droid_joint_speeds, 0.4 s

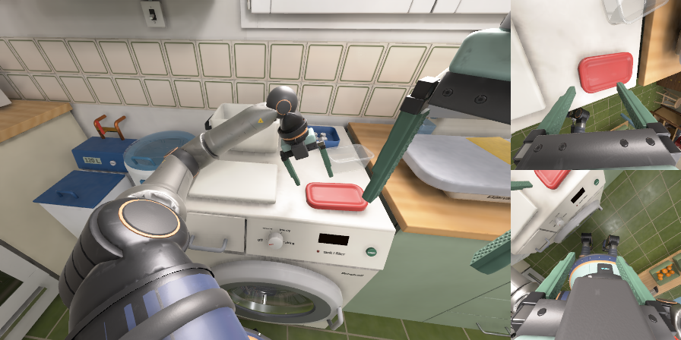R joints 142 2 -90 81 141 -98 83, 279 55 294, 0 0 -100, 0 -100 0, 80. L joints 48 59 -25 110 -98 95 82, 464 279 85, 32 -33 -89, 63 -63 46, 80. Torso joints 270. Camera 92 67 440, 47 60 -64, 79 -62 0

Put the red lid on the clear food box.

[0.00, 0.00, 0.00, 0.00, 0.00, 0.00, 0.00, 0.00, -0.26, 0.05, -0.01, 0.04, -0.10, -0.23, -0.06, 0.66, 0.000]
